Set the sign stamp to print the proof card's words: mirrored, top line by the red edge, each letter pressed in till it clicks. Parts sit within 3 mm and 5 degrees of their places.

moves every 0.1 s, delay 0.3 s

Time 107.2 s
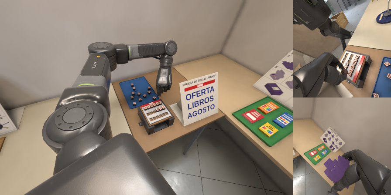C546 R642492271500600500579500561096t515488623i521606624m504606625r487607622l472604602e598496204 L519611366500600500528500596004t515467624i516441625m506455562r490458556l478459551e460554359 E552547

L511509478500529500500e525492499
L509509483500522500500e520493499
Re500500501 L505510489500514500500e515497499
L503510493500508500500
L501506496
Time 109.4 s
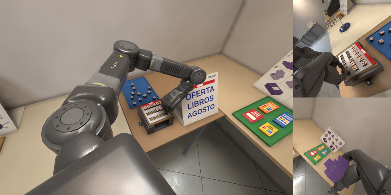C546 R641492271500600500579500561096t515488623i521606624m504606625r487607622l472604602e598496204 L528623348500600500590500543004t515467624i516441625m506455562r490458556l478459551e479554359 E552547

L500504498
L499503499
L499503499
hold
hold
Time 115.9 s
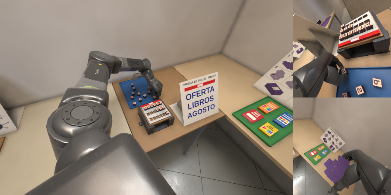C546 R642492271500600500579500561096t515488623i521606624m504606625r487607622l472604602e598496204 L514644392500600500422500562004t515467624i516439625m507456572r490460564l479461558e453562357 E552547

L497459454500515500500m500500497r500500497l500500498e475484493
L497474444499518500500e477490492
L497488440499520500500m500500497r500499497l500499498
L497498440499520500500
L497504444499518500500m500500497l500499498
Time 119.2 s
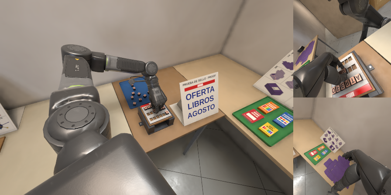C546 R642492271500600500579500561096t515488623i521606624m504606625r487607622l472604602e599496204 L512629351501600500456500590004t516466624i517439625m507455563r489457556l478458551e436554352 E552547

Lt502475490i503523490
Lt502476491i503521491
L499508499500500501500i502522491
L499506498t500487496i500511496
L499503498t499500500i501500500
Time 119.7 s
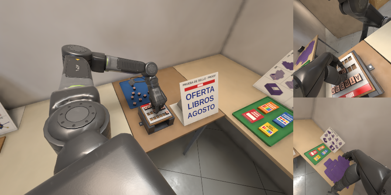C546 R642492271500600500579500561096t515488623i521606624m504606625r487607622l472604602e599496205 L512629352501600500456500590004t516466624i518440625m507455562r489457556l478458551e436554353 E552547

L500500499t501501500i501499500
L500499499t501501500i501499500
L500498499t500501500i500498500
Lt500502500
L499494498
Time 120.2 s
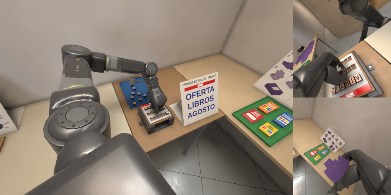C546 R642492271500600500579500561096t515488623i521606624m504606625r487607622l472604602e599496204 L512629351501600500456500590006t515468624i517438625m507455562r489457556l478458551e436554352 E552547

L500488498t500502500m500500501r500500501
L500481500500499500500t500503500i499498500m500501505r501503503l500500503
L499478501500497501500i499497500m500502507r500502506l501502505
L496480506500492501500i498497500m500502507r500501504l501502506
L493489512500485500500m499500506r500500503l500501503
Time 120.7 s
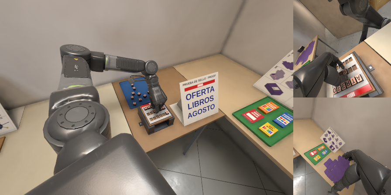C546 R642492271500600500579500561096t515488623i521606624m504606625r487607622l472604602e598496204 L512626351500600500456500590010t516471624i517436625m507455563r490458556l478458551e435554352 E552547

L488496521500475500500t500501500m499499505r500500502l500500502
L484499529500465500500m500500502r500500502l500500502
L481499536500457500500m500499502r500500502
L478499541501451500500r500500502
Re500500501 L477499543501449500500r500500502l501501501e471498477
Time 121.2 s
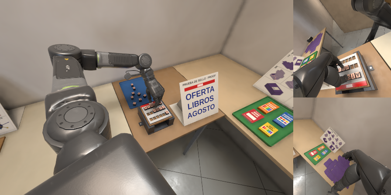C546 R642492271500600500579500561096t515488623i521606624m504606625r487607622l472604602e598496204 L508620358499600500433500575013t515473624i515433625m506457573r490460563l478460557e429552349 E552547

L476499543501448500500r500500502
L477498544500448499500
L477499543500449500500
L479499542501450500500
L480499540501453501500
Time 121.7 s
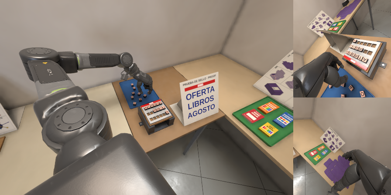C546 R642491271500600500579500561096t515488623i521606624m504606625r487607622l472604602e599496204 L497620379499600500400499497014t515474624i515433625m506456574r490460566l479461559e415550338 E552547

L481499539501454500500
L481501540501454500500
L481504540501453501500
L479512542500451501500
L479521542501451501500
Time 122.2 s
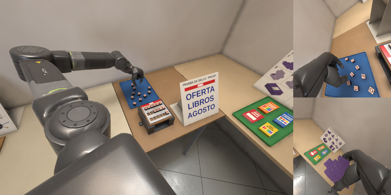C546 R642491271500600500579500561096t515488623i521606624m504606625r487607622l472604602e599496204 L486620401500600499436499423014t515474624i515433625m506456574r490460566l479461560e412548335 E552547

L481531538501455501500
L485536532501462502500
L489535523501472502500
L493530514501482501500
L496520506501491501500e518506510
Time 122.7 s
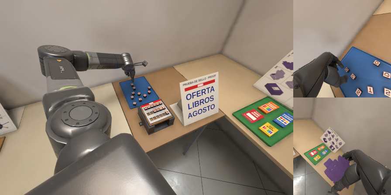C546 R642491271500600500579500561096t515488623i521606624m504606625r487607622l472604602e599496204 L476630421501600499512499401014t515474624i515433625m506456574r490460566l479461560e423551344 E552547

L499510501500496501500
L500501499
L500500498500500500500
hold
hold
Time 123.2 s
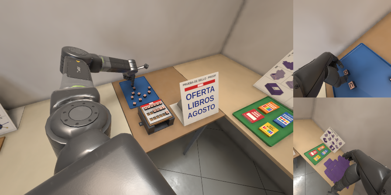C546 R642491271500600500579500561096t515488623i521606624m504606625r487607622l472604602e599496204 L473642427500600499534499406014t515474624i515433625m506456574r490460566l479461560e434556351 E552547

hold
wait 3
L500501499
L500504499501500500500
L500506499
L500506499t500498500
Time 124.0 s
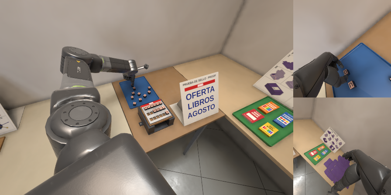C546 R642491271500600500579500561096t515488623i521606624m504606625r487607622l472604602e599496204 L473642427500600499534499406014t515474624i515433625m506456574r490460566l479461560e434556351 E552547

L499505499t500496500i500506500
Li500508500
L500500499t500496500i500503500
Lt499497500i500504500
Lt500501500i500501500
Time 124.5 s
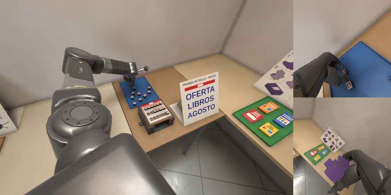C546 R642491271500600500579500561096t515488623i521606624m504606625r487607622l472604602e599496204 L473646427500600500534500406010t515471624i515436625m506456574r490460566l479461560e436557351 E552547

L500498498t501496499i501506499m500500499r500500499l500500499
L500494498t501490497i502510497m500500497r500500497l500500497
L500487498t501487496i502512496l501500497
L500472497500502500500t501487496m500500497r500500497
L501458495500505500500t501487496i502513495m500500497r500500497l501499498
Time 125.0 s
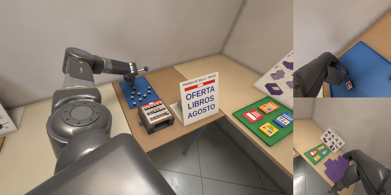C546 R642491271500600500579500561096t515488623i521606624m504606625r487607622l472604602e599496204 L473646427500600500534500406007t515470624i516439625m506456574r490460566l479461559e436557352 E552547

L505449488500512500500m500500497l500500498
L508448480500520500500i502513496m500500497r500500497l500500498
L512460471500531500500i502512496m500500497l500500498
L515474463500540500500m500500497r500499497l500499498
L519487457500548500500
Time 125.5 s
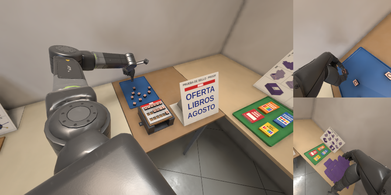C546 R642491271500600500579500561096t515488623i521606624m504606625r487607622l472604602e599496204 L474628424500600500523500403005t515468624i516441625m506456569r490460561l479460555e428553348 E552547

L520495454500551500500m500500497r500499498l500499498e475495478
L520499455500550499500e483498483
L519499458499547499500e490499489
L518500460499545499500m500499498r499499499l500499499e494501494
L519500461499545499500
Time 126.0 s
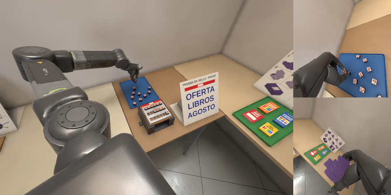C546 R642491271500600500579500561096t515488623i521606624m504606625r487607622l472604602e599496204 L483619405499600501449500414005t515468624i516440625m506456565r490459557l478459552e413548336 E552547

L519500459500546500500
L521500456500549500500t502487496r500498499
L522500452499552500500
L522499452498554500500
L522499452499554500500
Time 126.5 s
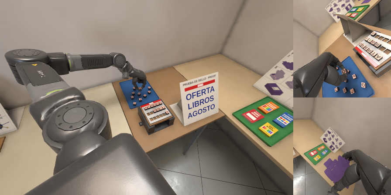C546 R642491271500600500579500561096t515488623i521606624m504606625r487607622l472604602e599496204 L491619387500600501405500468006t515468624i516440625m507455562r490458556l478458551e410549333 E552547

L522500454499552500500
L520501456499549500500
L517501461499543500500
L513503469499534501500
L509505479499523501500
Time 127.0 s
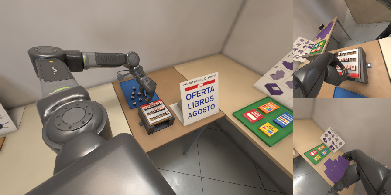C546 R642492271500600500579500561096t515488623i521606624m504606625r487607622l472604602e599496204 L502619361500600501422500563006t516468624i516440625m507455562r490457556l478458551e419551342 E552547

L506507487500514500500
L502505494500506500500
L500503497
hold
hold
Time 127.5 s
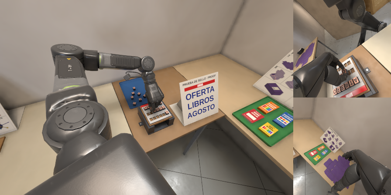C546 R642492271500600500579500561096t515488623i521606624m504606625r487607622l472604602e598496204 L507622349500600500459500591006t516468624i516440625m507455562r490457556l478458551e430552349 E552547

hold
hold
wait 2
L501499498500498500500
L502500497500497500500
L502503497500497500500
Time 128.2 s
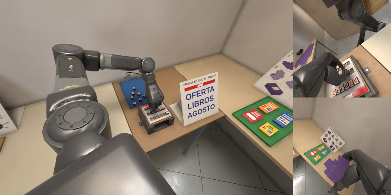C546 R642492271500600500579500561096t515488623i521606624m504606625r487607622l472604602e599496204 L507622349500600500459500591006t516468624i516440625m507455562r490457556l478458551e431552350 E552547

L501505498
L500506499
L500506499
L500505498
L500504498
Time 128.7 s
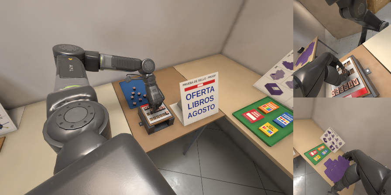C546 R642492271500600500579500561096t515488623i521606624m504606625r487607622l472604602e599496204 L508624349500600499456501590006t516468624i516440625m507455562r490457556l478458551e431553350 E552547

L499503499
L500503499
hold
L500501499
hold
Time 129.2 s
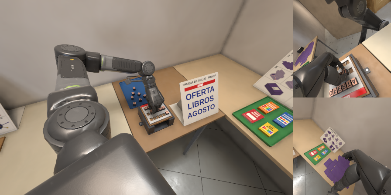C546 R642492271500600500579500561096t515488623i521606624m504606625r487607622l472604602e599496204 L508627349500600499456501590006t516468624i516440625m507455562r490457556l478458551e432553350 E552547

hold
Lt503487497
L500501498t503480494i503520492m500500501r500500501
L500504498t504474490i504525488
L500507498t503475490i504524489
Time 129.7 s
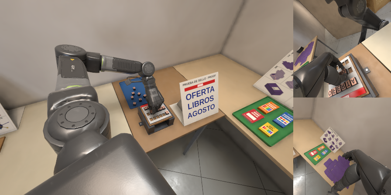C546 R642492271500600500579500561096t515488623i521606624m504606625r487607622l472604602e599496204 L508627349500600499456501590006t516468624i516440625m507455562r490457556l478458551e432553350 E552547

L500508499t503476491
L500509499i504523490r500500499
hold
Lt501475490
hold
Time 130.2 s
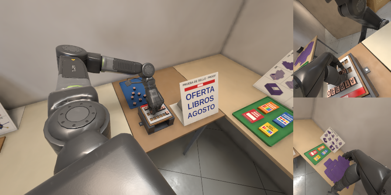C546 R642491271500600500579500561096t515488623i521606624m504606625r487607622l472604602e599496205 L508629349500600499456501590005t516468624i516441625m507455563r490457556l478458551e433554351 E552547

hold
L500504499t501487496i502512496
L500501499t500500501i500501500
L500500499t500501500i500499500
L500499500t501501500i500498500
L500498500t501501500i500498500
L500496499t500502500i500498500
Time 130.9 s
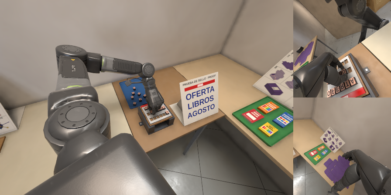C546 R642492271500600500579500561096t515488623i521606624m504606625r487607622l472604602e599496205 L508629349500600500456500590007t516470624i516441625m507455563r490457556l478458551e432554351 E552547

L501491498
L500485499501499500500i500499500
L497480504501496500500t499501500i499497500m500502503r500502504l500501503
L492478511501490500500t499501500i499497500m500500504
L484485526500477500500i499497500m500501507r500502507l501502506
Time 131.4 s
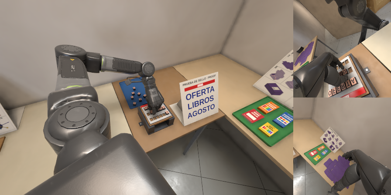C546 R642491271500600500579500561096t515488623i521606624m504606625r487607622l472604602e599496204 L508627349500600499456500590011t516472624i516437625m507455563r490457556l478458551e432553350 E552547

L476493540500465500500m500500504l501501503
L470501550500456500500i500499500r500500504
Re500501500 L468505554500453500500m500500502r500500502l500500502e473499478
L467514556500451500500r500500502
L468522556501452500500t500501500m500500502
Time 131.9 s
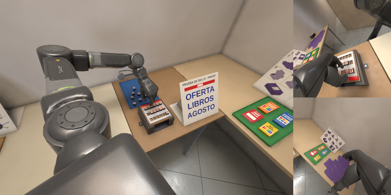C546 R642492271500600500579500561096t515488623i521606624m504606625r487607622l472604602e598496204 L500620361500600500426500567013t515473624i515433625m507456570r490459563l479460556e423551345 E552547

L468531555501452500500m499500502r500500501l500500502
L469536554501453500500m499500502
L473534546501460500500m500500502
L480529535501469501500m500500502
L489520521501482501500
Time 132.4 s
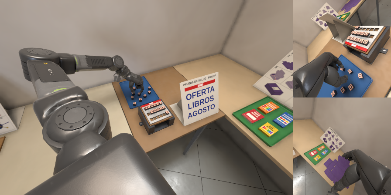C546 R642491271500600500579500561096t515488623i521606624m504606625r487607622l472604602e599496204 L486629388500600499400500497014t515474624i515433625m506456572r490459565l478460558e414550337 E552547

L496510508501492500500
L500503501
hold
hold
hold
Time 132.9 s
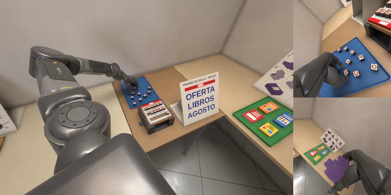C546 R642491271500600500579500561096t515488623i521606624m504606625r487607622l472604602e599496204 L477642403500600500412500452014t515474624i515433625m506457574r490459566l478460559e418551340 E552547

hold
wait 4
L501501499
L501504499500501501500
L500506499
L500507499t500498500i500502500
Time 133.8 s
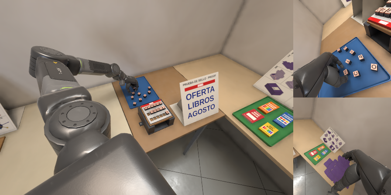C546 R642491271500600500579500561096t515488623i521606624m504606625r487607622l472604602e599496204 L477642403500600500412500452014t515474624i515433625m506457574r490459566l478460559e418551341 E552547

L500505499t500496500i500504500
L501502498t500496500
L500500498t499496500i500504500
Lt499497500i500504500
L500499499t500497500i501504500
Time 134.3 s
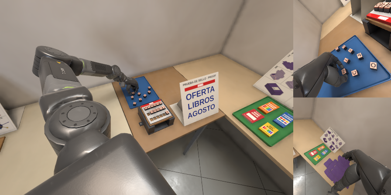C546 R642491271500600500579500561096t515488623i521606624m504606625r487607622l472604602e599496204 L477646403499600500412499453010t515471624i515435625m506457574r490459566l478460559e420552342 E552547

L500497500t500499500i500502500
L500494499t501494498i501507498m500500498r500500499l501500499
L501487498t501488496i501512496m500500497r500500497l501500497
L504473493500504500500t501487496i502513496m500500497
L507458485500511500500t501486496i502513496m500500497r500500497l501500497
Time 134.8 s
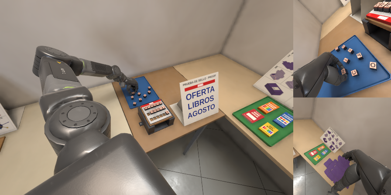C546 R642491271500600500579500561096t515488623i521606624m504606625r487607622l472604602e599496204 L477646403499600500412499453006t515469624i515438626m506457574r490459566l478460559e420552342 E552547

L514449470500524500500m500500497r500500497
L521448455500537500500m500500497l500500498
L527459444500546500500m500500497r500500497l500500498e493502494
L528473440500550500500e502504503
L530487439499551500500i502513495m500500497r500499497l500499498e510504511
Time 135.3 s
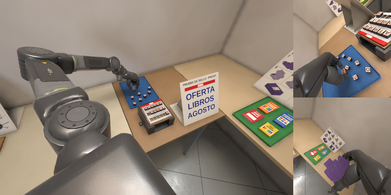C546 R642491271500600500579500561096t515488623i521606624m504606625r487607622l472604602e599496204 L481628395499600500404499474004t515467624i515439625m506456570r490460561l479460555e414549337 E552547

L530495438499552500500e518503517
L530501439498551500500m500500497l500499498
L529502440498550500500t502487496m500500497r499499498
L524505450499541500500
L517507462499530500500
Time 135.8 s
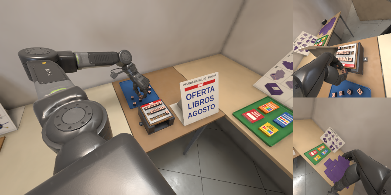C546 R642491271500600500579500561096t515488623i521606624m504606625r487607622l472604602e599496204 L494619366499600502417498556004t515467624i516439625m506456565r490459558l479459552e415550338 E552547

L509506478499517500500
L504504491499507500500
L501501497
hold
hold
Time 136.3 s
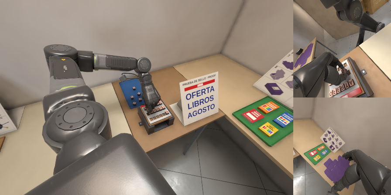C546 R642491271500600500579500561096t515488623i521606624m504606625r487607622l472604602e598496205 L503622347500600501459499591004t515467624i516439625m506456563r490458556l478459551e426552347 E552547

hold
hold
L500499499
hold
hold
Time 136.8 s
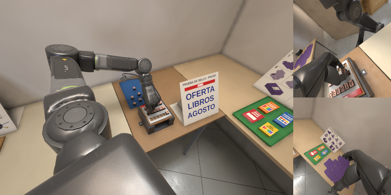C546 R642491271500600500579500561096t515488623i521606624m504606625r487607622l472604602e599496204 L503622347500600500459500591004t515467624i516439625m506456563r490458556l478459551e427552347 E552547

hold
L500503499500499500500
L499506498500497500500
L499507498
L499506499
L500505499
L500504499
L501503499
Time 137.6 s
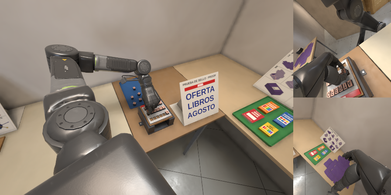C546 R642491271500600500579500561096t515488623i521606624m504606625r487607622l472604602e598496205 L503624347500600500457500590004t515467624i516439625m506456563r490458556l478459551e427552347 E552547

L501503499
L500502499
hold
hold
L500503499t502484495i503516495m500499500r500499500l500499500
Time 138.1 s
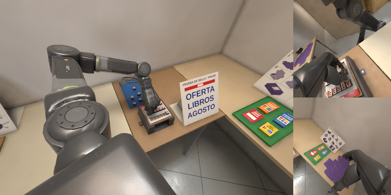C546 R642491271500600500579500561096t515488623i521606624m504606625r487607622l472604602e598496205 L503627347500600500457500590004t515467624i516439625m506456563r490458556l478459551e428552348 E552547

L500506499t502476490i504524490
L500508499t503475490
L499509498i501525489
L498509497
hold
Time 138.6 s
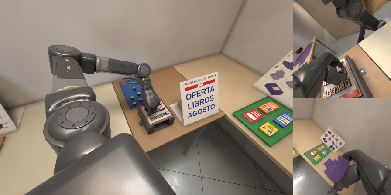C546 R642491271500600500579500561096t515488623i521606624m504606625r487607622l472604602e598496205 L503628347500600500457500590004t515466624i519439625m506455563r490458556l478458551e428553348 E552547

hold
hold
hold
L498505499t500487496i498513495
L498502499t499500500i500501500
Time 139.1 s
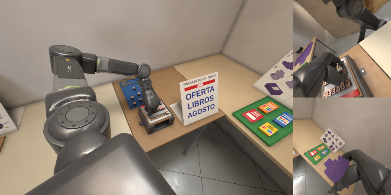C546 R642491271500600500579500561096t515488623i521606624m504606625r487607622l472604602e599496205 L503629348501600500456500590004t517467624i521441625m506455563r490458556l478458551e428553349 E552547

L498500499t500501500i501499500
L498499499t501501500i501499500
L499498498t501502500i501499500
L499497498i501499500
L500491498t500502500i501499500
L500484499t500502500i500498500
L501479499500499500500t499502500i499498500m500500501r500500501l500500501
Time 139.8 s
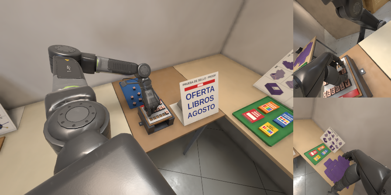C546 R642491271500600500579500561096t515488623i521606624m504606625r487607622l472604602e598496205 L503628347500600500457500590008t517469624i521438625m506455563r490458556l478458551e428553348 E552547

L500478501500497500500t499502500i497497500m500501505r500501502l501502503
L501485504500491500500t499502500i496498500m500500506r500502506l501503504
L500493508500485500500i497498500m500500506r500501504l500501504
L500499513500476500500t499501500i497499500m500500506l500500503
L501499518500468500500i497499500m500501505r500500502l500500503
